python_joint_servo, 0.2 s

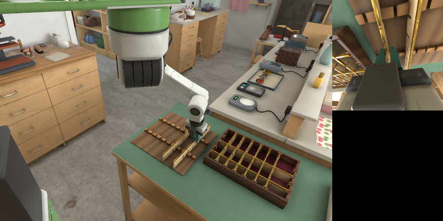R joints -75 74 124 108 -51 -62 106, 666 130 881, 16 8 -98, -43 90 0, 18. Torso joints 589. Base. Camera 151 -481 1616, 39 71 -59, 89 -45 4
arm.servo_j([-1.316, 1.299, 2.169, 1.892, -0.889, -1.074, 1.842])
arm.gripper.move(0.018)
torso.move(0.589)
base.move(0.000, 0.000, 0.000)

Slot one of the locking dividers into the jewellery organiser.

arm.servo_j([-1.311, 1.279, 2.184, 1.863, -0.873, -1.057, 1.845])
